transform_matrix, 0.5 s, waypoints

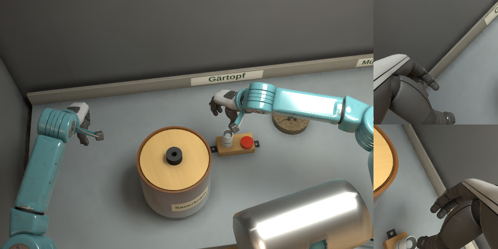R 599 29 203, 0 0 -100, 86 51 0, 46, tips 15 17 124, 21 77 125, 4 78 125. L 571 414 267, 0 0 -100, -100 9 0, 30, tips 16 -16 124, 16 -77 126, 6 -44 74. Base. Camera -90 213 1267, 54 -6 -84, -14 -99 -2
right matrix: -0.506 0.863 0.003 0.599 0.863 0.506 -0.004 0.029 -0.005 0.000 -1.000 0.203; gripper: 0.046; thumb: 0.015 0.017 0.124; index: 0.021 0.077 0.125; middle: 0.004 0.078 0.125
left matrix: -0.089 -0.996 0.001 0.571 -0.996 0.089 -0.001 0.414 0.001 -0.001 -1.000 0.267; gripper: 0.030; thumb: 0.016 -0.016 0.124; index: 0.016 -0.077 0.126; middle: 0.006 -0.044 0.074
base: 0.000 0.000 0.000

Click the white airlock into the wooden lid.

right matrix: -0.438 0.899 0.000 0.611 0.899 0.438 -0.005 0.010 -0.004 -0.002 -1.000 0.117; thumb: 0.015 0.018 0.125
left matrix: -0.089 -0.996 0.000 0.570 -0.996 0.089 -0.001 0.414 0.001 0.000 -1.000 0.266; thumb: 0.015 -0.016 0.124; index: 0.016 -0.078 0.126
